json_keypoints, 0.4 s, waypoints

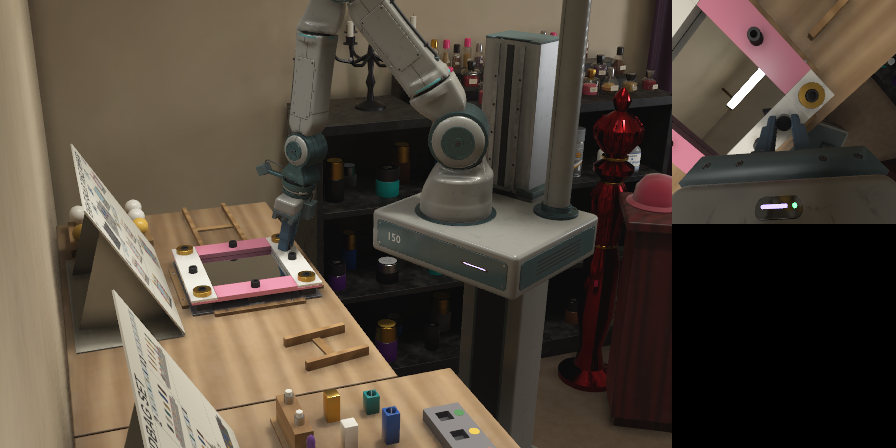R 258 -299 50, 8 -21 -97, -92 -40 0, 20. Base. Camera 1373 959 760, -66 -65 -37, -70 71 0
{"arm": {"points": [248.0, -273.9, 167.4, 276.6, -290.7, 50.3, 239.7, -306.6, 50.5]}, "base": [0.0, 0.0, 0.000]}

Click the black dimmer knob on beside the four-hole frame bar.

{"arm": {"points": [247.8, -274.2, 168.6, 281.3, -287.0, 51.2, 233.5, -308.1, 51.4]}}
